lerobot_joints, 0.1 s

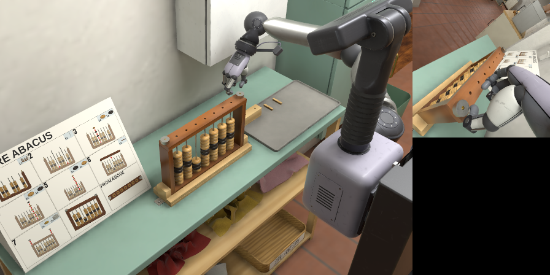R joints 106 50 87 87 -49 -79 -58, 491 -110 240, 0 1 -100, -8 100 1, 20, tips 13 16 91, 14 62 92, 5 37 62, -8 34 55. Torso joints 721. Base. Camera -277 762 1086, 54 -52 -66, -70 -71 0
{"j1.pos": 105.5, "j2.pos": 50.4, "j3.pos": 86.7, "j4.pos": 87.1, "j5.pos": -49.2, "j6.pos": -78.7, "j7.pos": -58.2, "grip.pos": 25, "thumb_x.pos": 13.4, "thumb_y.pos": 16.4, "thumb_z.pos": 90.6, "index_x.pos": 13.6, "index_y.pos": 62.1, "index_z.pos": 91.8, "middle_x.pos": 5.3, "middle_y.pos": 36.6, "middle_z.pos": 62.4, "ring_x.pos": -8.1, "ring_y.pos": 34.2, "ring_z.pos": 55.5, "t1.pos": 720.6, "forward.pos": 0.0, "left.pos": 0.0, "turn_left.pos": 0.0}

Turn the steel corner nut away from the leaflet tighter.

{"j1.pos": 105.4, "j2.pos": 50.8, "j3.pos": 86.6, "j4.pos": 84.7, "j5.pos": -48.3, "j6.pos": -82.6, "j7.pos": -63.2, "grip.pos": 25, "thumb_x.pos": 13.4, "thumb_y.pos": 16.4, "thumb_z.pos": 90.6, "index_x.pos": 13.7, "index_y.pos": 62.0, "index_z.pos": 91.8, "middle_x.pos": 5.4, "middle_y.pos": 36.6, "middle_z.pos": 61.7, "ring_x.pos": -8.1, "ring_y.pos": 34.2, "ring_z.pos": 55.6, "t1.pos": 720.6, "forward.pos": 0.1, "left.pos": 0.0, "turn_left.pos": 0.0}
